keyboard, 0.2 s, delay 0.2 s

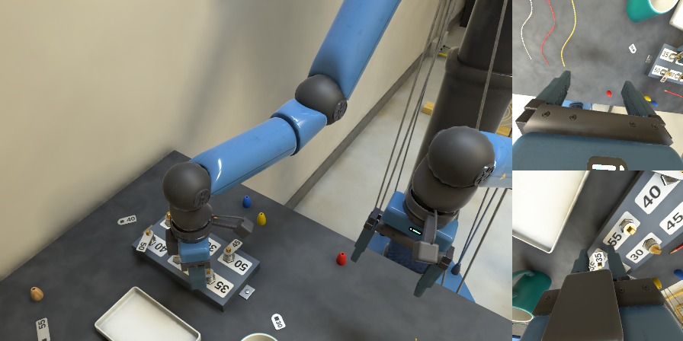R -108 700 477, -2 100 -1, -16 1 99, 36. L 207 576 400, -20 98 -6, -85 -15 50, 94. Camera 1602, 0 68 73, 100 0 0

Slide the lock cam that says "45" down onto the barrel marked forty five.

R> d1 r8 w1
